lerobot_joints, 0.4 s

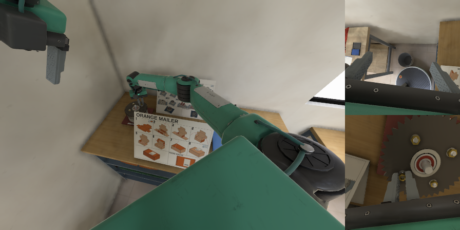R joints 77 12 -89 41 -97 79 -136, 787 -153 120, 1 -1 -100, 23 97 -1, 12. L joints 151 15 -105 107 134 -115 -66, 379 100 619, 10 59 -81, 64 -66 -40, 110. Torso joints 807. Base. Head -30 49. Camera 124 -39 715, 57 -33 -75, -50 -87 0
{"right_j1.pos": 77.5, "right_j2.pos": 12.0, "right_j3.pos": -89.5, "right_j4.pos": 41.3, "right_j5.pos": -97.4, "right_j6.pos": 79.2, "right_j7.pos": -136.5, "right_grip.pos": 11, "left_j1.pos": 150.9, "left_j2.pos": 15.3, "left_j3.pos": -105.2, "left_j4.pos": 106.5, "left_j5.pos": 133.5, "left_j6.pos": -115.2, "left_j7.pos": -65.8, "left_grip.pos": 100, "t1.pos": 807.1, "forward.pos": 0.0, "left.pos": 0.0, "turn_left.pos": 0.0, "pan.pos": -29.8, "tilt.pos": 48.7}

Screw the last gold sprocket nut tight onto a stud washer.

{"right_j1.pos": 77.2, "right_j2.pos": 11.8, "right_j3.pos": -89.6, "right_j4.pos": 40.8, "right_j5.pos": -97.4, "right_j6.pos": 79.0, "right_j7.pos": -136.8, "right_grip.pos": 6, "left_j1.pos": 150.9, "left_j2.pos": 15.3, "left_j3.pos": -105.2, "left_j4.pos": 106.5, "left_j5.pos": 133.6, "left_j6.pos": -115.2, "left_j7.pos": -65.8, "left_grip.pos": 100, "t1.pos": 807.1, "forward.pos": 0.0, "left.pos": 0.0, "turn_left.pos": 0.0, "pan.pos": -29.7, "tilt.pos": 48.8}
